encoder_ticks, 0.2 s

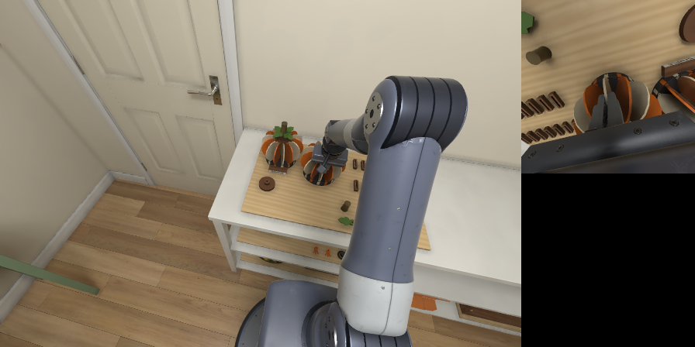R joints -7 46 84 -2 39 10, 579 56 941, 20 0 -98, 2 100 0, 3. Torso joints 570. Base. Camera 14 170 1589, 60 14 -79, 22 -97 0
1971,2570,3006,2020,2489,2158,3,570,0,0,2048

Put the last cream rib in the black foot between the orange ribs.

1972,2572,3006,2020,2488,2157,0,570,0,0,2048
